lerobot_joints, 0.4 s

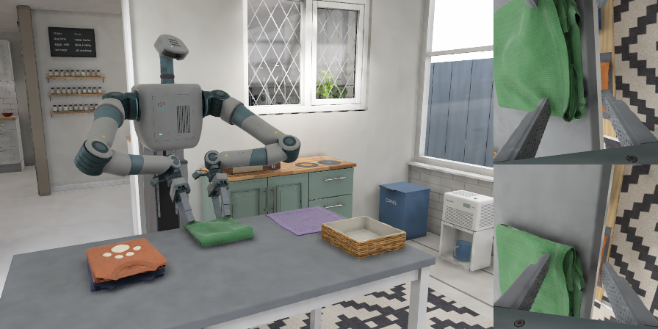R joints 70 24 -117 134 -164 95 35, 473 -66 18, 62 8 -78, -78 11 -61, 75. L joints 61 30 -106 135 12 -94 19, 479 75 19, 62 -11 -78, -79 -3 -62, 75. Torso joints 713. Base. Camera 1855 -527 517, -87 45 -19, 46 89 -1
{"right_j1.pos": 69.8, "right_j2.pos": 23.7, "right_j3.pos": -117.3, "right_j4.pos": 134.3, "right_j5.pos": -164.4, "right_j6.pos": 95.3, "right_j7.pos": 35.0, "right_grip.pos": 59, "left_j1.pos": 61.0, "left_j2.pos": 30.0, "left_j3.pos": -106.5, "left_j4.pos": 134.7, "left_j5.pos": 12.2, "left_j6.pos": -94.0, "left_j7.pos": 18.8, "left_grip.pos": 58, "t1.pos": 712.5, "forward.pos": 0.0, "left.pos": 0.0, "turn_left.pos": 0.0}

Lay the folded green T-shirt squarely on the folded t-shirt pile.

{"right_j1.pos": 71.4, "right_j2.pos": 22.6, "right_j3.pos": -120.5, "right_j4.pos": 133.4, "right_j5.pos": -164.7, "right_j6.pos": 93.8, "right_j7.pos": 37.8, "right_grip.pos": 59, "left_j1.pos": 60.4, "left_j2.pos": 30.1, "left_j3.pos": -107.0, "left_j4.pos": 133.7, "left_j5.pos": 11.2, "left_j6.pos": -93.1, "left_j7.pos": 18.9, "left_grip.pos": 58, "t1.pos": 712.1, "forward.pos": -0.3, "left.pos": 0.0, "turn_left.pos": 0.0}
